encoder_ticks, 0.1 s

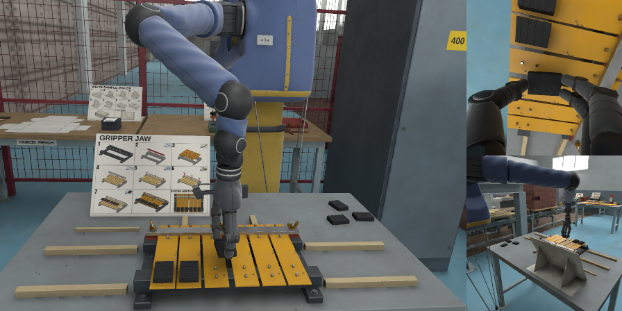R joints 85 33 -109 70 -68 3 -55, 900 -312 125, -1 1 -100, -100 -6 1, 59, tips 0 -41 176, 15 40 178, -15 41 178. Torso joints 921. Base. Camera 1698 -451 607, -94 17 -30, 17 98 5
3012,2425,803,2846,1279,2087,1421,59,0,-41,176,15,40,178,-15,41,178,921,0,0,2048

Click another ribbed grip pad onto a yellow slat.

2997,2404,805,2764,1289,2096,1425,44,0,-8,166,15,14,172,-15,15,172,921,0,0,2048
